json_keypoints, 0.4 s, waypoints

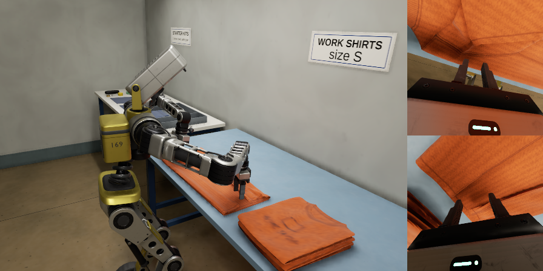R 416 -245 44, 1 -1 -100, 13 99 -1, 60. L 265 192 69, -20 -3 -98, 29 -96 -3, 30. Base. Camera -159 -1246 724, 35 87 -34, 93 -37 2
{"right": {"points": [415.4, -244.3, 164.5, 410.9, -284.9, 44.7, 421.6, -205.4, 44.2]}, "left": {"points": [288.5, 195.4, 186.3, 272.0, 167.5, 68.1, 257.5, 215.6, 69.5]}, "base": [0.0, 0.0, 0.000]}

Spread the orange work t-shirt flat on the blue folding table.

{"right": {"points": [363.5, -271.6, 211.2, 349.5, -309.8, 91.4, 378.4, -235.0, 91.0]}, "left": {"points": [354.5, 151.0, 251.1, 348.6, 125.3, 131.3, 328.4, 171.3, 133.0]}, "base": [0.0, 0.0, -0.001]}
